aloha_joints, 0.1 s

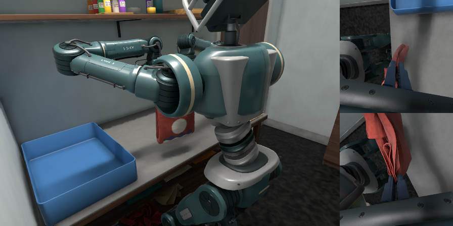R joints 94 17 -72 125 113 -98 33, 233 -15 299, -18 3 -98, 96 -19 -18, 7. L joints 110 43 -88 133 -60 93 170, 258 133 295, -16 3 -99, 97 -19 -16, 6. Torso joints 410. Base. Camera -416 550 570, 75 -52 -40, -58 -81 -4
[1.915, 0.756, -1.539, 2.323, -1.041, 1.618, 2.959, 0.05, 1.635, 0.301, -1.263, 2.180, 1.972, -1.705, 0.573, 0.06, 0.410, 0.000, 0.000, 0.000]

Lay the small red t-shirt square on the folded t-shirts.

[1.915, 0.754, -1.539, 2.322, -1.041, 1.619, 2.961, 0.04, 1.635, 0.303, -1.262, 2.180, 1.972, -1.705, 0.572, 0.07, 0.410, -0.002, -0.018, 0.009]
